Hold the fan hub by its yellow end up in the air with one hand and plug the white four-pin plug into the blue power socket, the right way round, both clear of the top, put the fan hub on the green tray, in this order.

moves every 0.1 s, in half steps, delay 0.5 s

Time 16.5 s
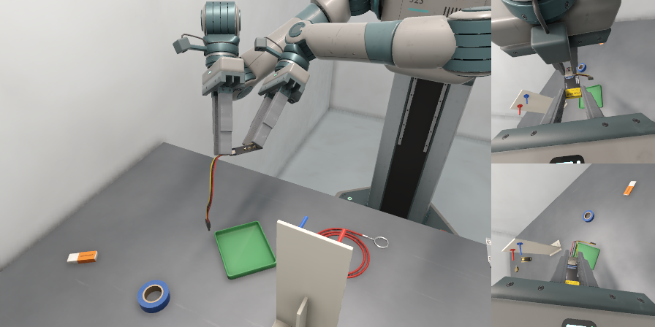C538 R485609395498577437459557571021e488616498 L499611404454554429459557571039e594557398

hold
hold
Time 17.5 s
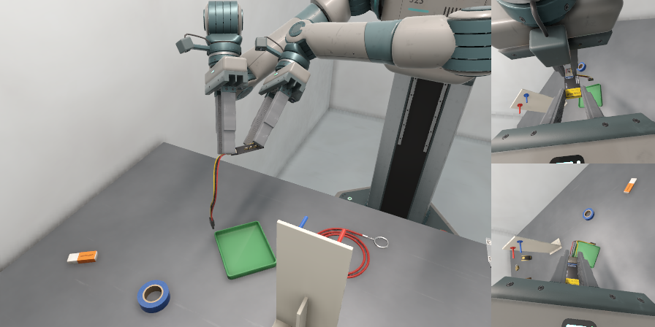C538 R486609396499578437459557571021e488616498 L500611405454554429459558571039e594557399

R492496494497502503500
R491496495497502503500
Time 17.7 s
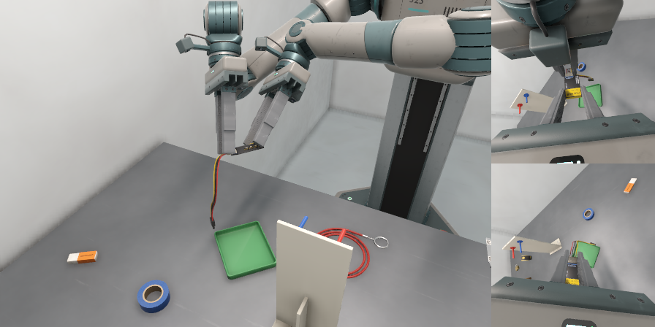C538 R486609396499578437459557571021e488616498 L500611405455554429459558571039e594557399

R493496496
hold
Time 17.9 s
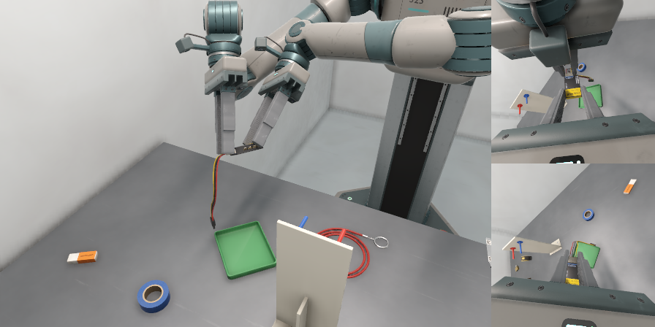C538 R486609396498578437459557571021e488616498 L499610404454554429459557571039e594557398

hold
hold
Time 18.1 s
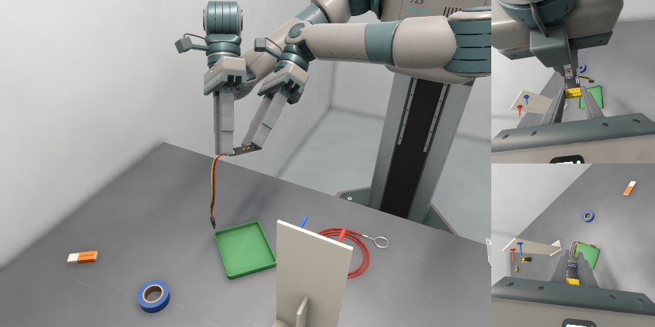C538 R485609395497577436459557571021e488616498 L498610404453553429459558571039e594557398

hold
hold
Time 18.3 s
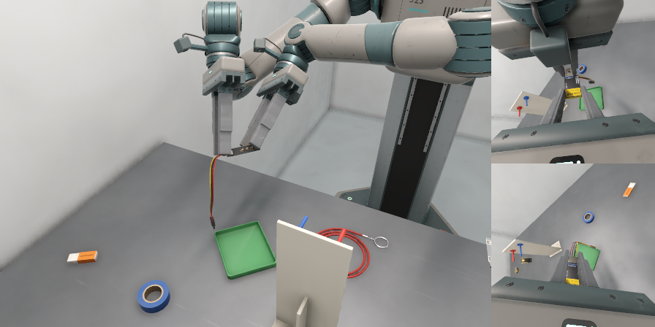C538 R484609395497577436459557571021e488616498 L498610403453553429459558571039e594557398

R503498500
R504500501499500502517
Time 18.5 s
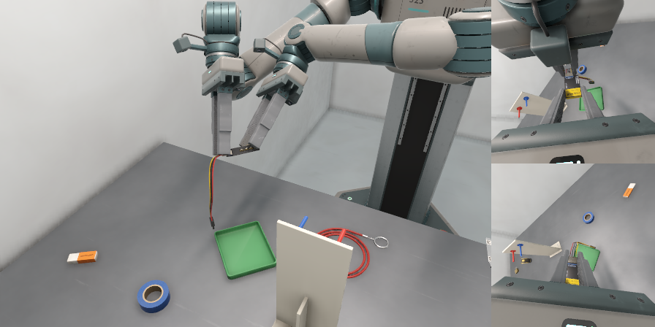C538 R484609394497577436459557571021e488616498 L497610403452553429459557571039e594557398

hold
R504498501
R504496501500500500500
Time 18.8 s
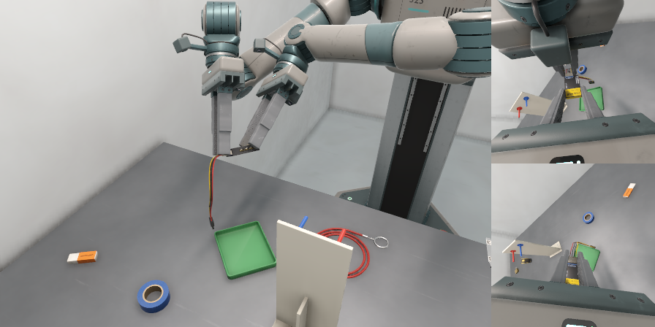C538 R484608394497577436459557571021e488616498 L497610403452553429459557571039e594557398

R503494503500500500508
R495482509
R484470516 L503496497502500501500
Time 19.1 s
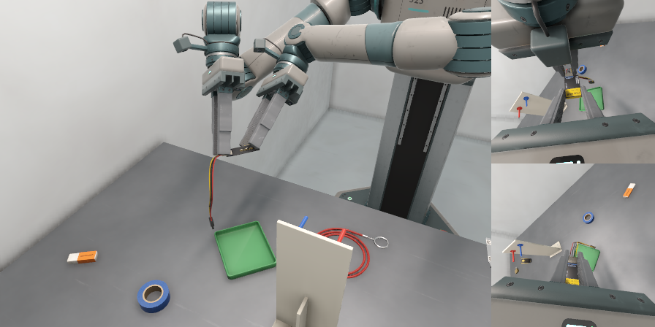C538 R484609394497577436459557571026e488616498 L498610403452553429459557571039e594557398

R463462513494498495500 L500494482506494505500
R448466506489494488500 L499492460512486510500
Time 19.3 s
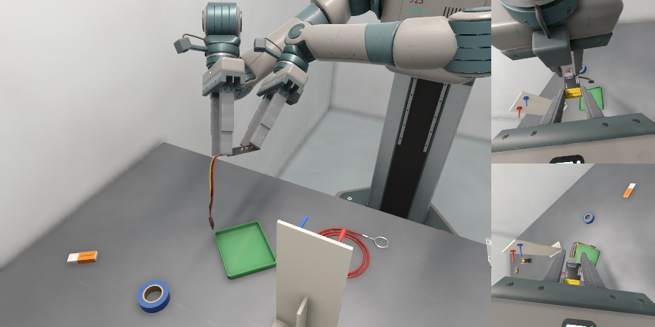C538 R484609394497576436458557570038e488616498 L498610403453553430459557571039e594557398

R443476494483492483500 L497488435523476516500
R449486489481492482500 L497486419531466523500
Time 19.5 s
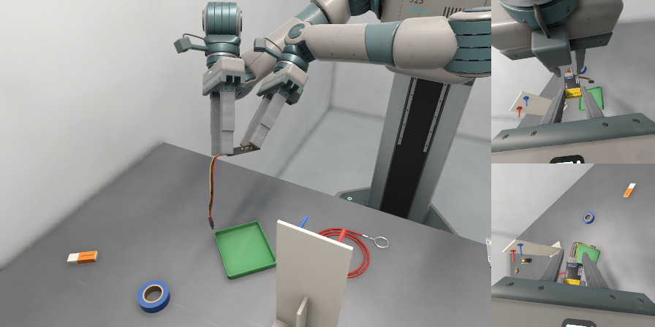C538 R484609395497577436459557571046e488616498 L498610403453553430459557571039e594557398

R461494488482492485500 L495486412537458528500
R469494490485494487500 L492486418538454529500
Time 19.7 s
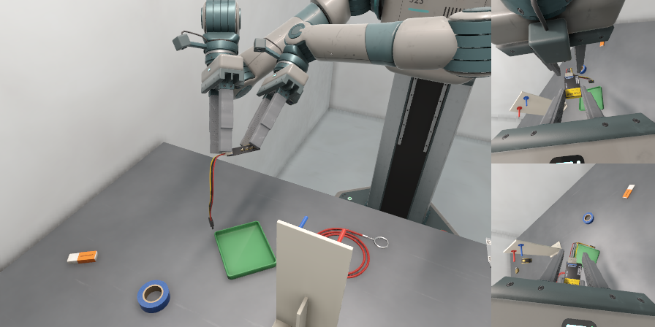C538 R483607396497576436459557571046e487615499 L498610403452553430459557571039e594557398

R475496492489496491500 L488490430537452528500
R481498495492498494500 L484496440534450528500
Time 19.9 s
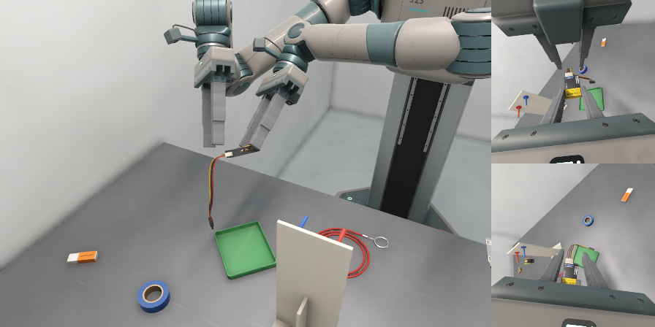C538 R479604397499575434459560569046e486613500 L497610401454554430456554571039e595558397

R487498497 L480520455532448527500
R494498498 L480546468530450527500
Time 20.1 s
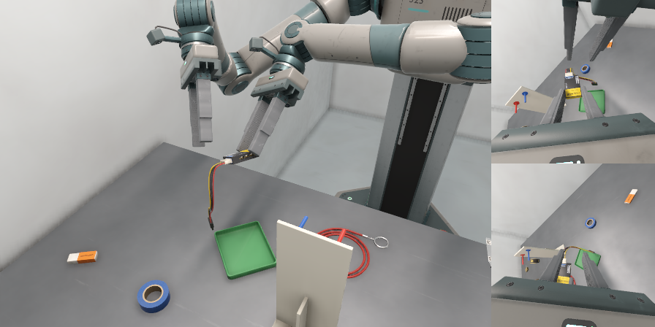C538 R474603396505571430461566564046e485614502 L497609394457557431447546571039e597559395

L486586486523458522500
L493614502516470516500
